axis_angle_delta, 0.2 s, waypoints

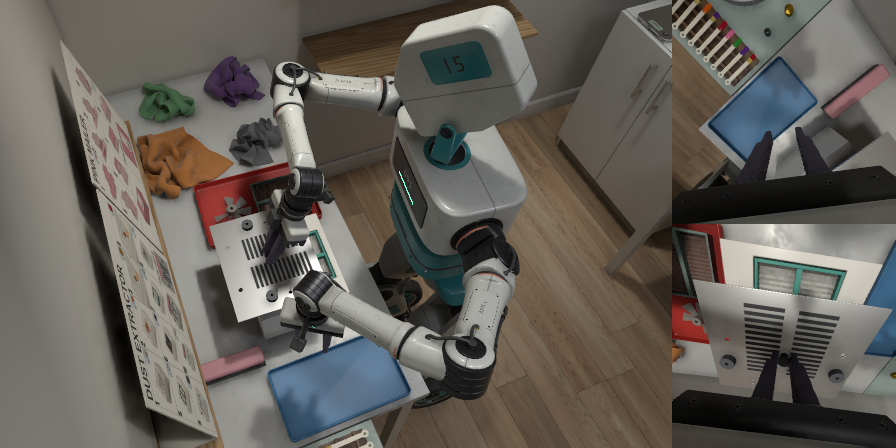R 475 4 190, 37 3 -93, -9 100 0, 21. L 426 244 174, 0 0 -100, 90 -44 0, 42. Base. Camera 541 709 1386, -17 -52 -84, -96 26 3

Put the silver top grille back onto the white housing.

right position: -4.4 -0.1 -0.4; rotation: -0.15 0.99 0.06 0.4; gripper: 0.1
left position: 0.0 0.0 0.0; rotation: 0.69 -0.72 -0.07 0.1
base: 0.0 0.0 0.0
